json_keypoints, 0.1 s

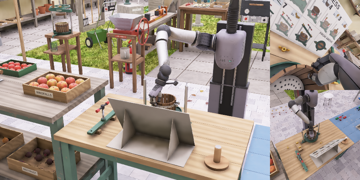R 531 -297 120, -8 8 -99, 89 -44 -11, 3, tips 11 30 104, 19 44 105, 4 46 105, -9 36 47. Base. Camera 2060 315 938, -82 -40 -40, -43 90 -2
{"arm": {"points": [540.8, -306.3, 239.1, 520.6, -292.1, 121.2, 540.8, -302.1, 118.7], "thumb": [11.0, 29.7, 103.6], "index": [19.2, 44.2, 104.6], "middle": [3.7, 45.8, 104.8], "ring": [-8.5, 36.4, 47.0]}, "base": [0.0, 0.0, 0.000]}

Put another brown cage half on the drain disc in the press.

{"arm": {"points": [536.6, -307.3, 239.1, 517.5, -293.5, 121.1, 535.3, -302.4, 118.8], "thumb": [17.1, 63.0, 85.4], "index": [15.4, 26.5, 95.3], "middle": [4.3, 31.1, 96.1], "ring": [-8.5, 36.5, 47.0]}, "base": [-0.1, -0.1, 0.000]}
